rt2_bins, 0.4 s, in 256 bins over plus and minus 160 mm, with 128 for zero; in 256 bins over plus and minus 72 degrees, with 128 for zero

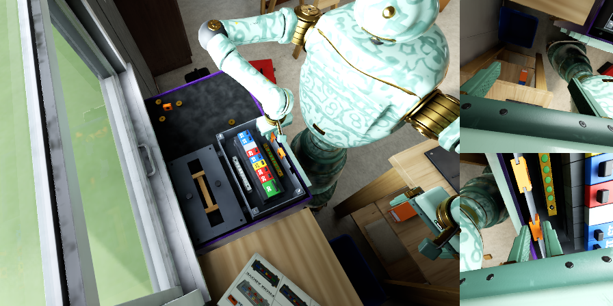R 331 -80 78, 0 0 -100, 96 -29 0, 22. L 348 368 302, -2 0 -100, -23 -97 0, 110. Base. Camera 676 194 907, -20 -35 -91, -77 63 -8

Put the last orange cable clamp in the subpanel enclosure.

0 152 81 160 128 127 102 185 128 128 128 128 128 128 0 128 128 128
